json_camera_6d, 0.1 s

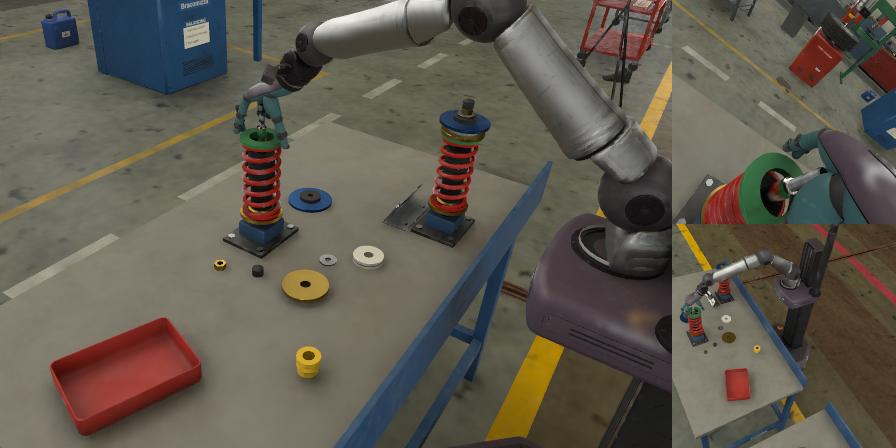R -152 -182 1190, -7 84 55, -84 -35 42, 96, tips 15 -13 123, 24 106 124, 6 106 125, -10 40 66, -22 40 60. Base. Camera 1502, 7 -83 -55
{"arm": {"position": [-0.152, -0.182, 1.190], "rotation": [-0.545, 0.424, -0.723, -0.835, -0.350, 0.424], "gripper": 0.096, "thumb": [0.015, -0.013, 0.123], "index": [0.024, 0.106, 0.124], "middle": [0.006, 0.106, 0.125], "ring": [-0.010, 0.040, 0.066], "little": [-0.022, 0.040, 0.060]}, "base": [0.000, 0.000, 0.000]}

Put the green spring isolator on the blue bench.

{"arm": {"position": [-0.152, -0.181, 1.191], "rotation": [-0.545, 0.424, -0.723, -0.835, -0.350, 0.424], "gripper": 0.096, "thumb": [0.015, -0.009, 0.123], "index": [0.024, 0.101, 0.125], "middle": [0.006, 0.102, 0.125], "ring": [-0.010, 0.040, 0.066], "little": [-0.021, 0.040, 0.060]}, "base": [0.000, 0.000, 0.000]}
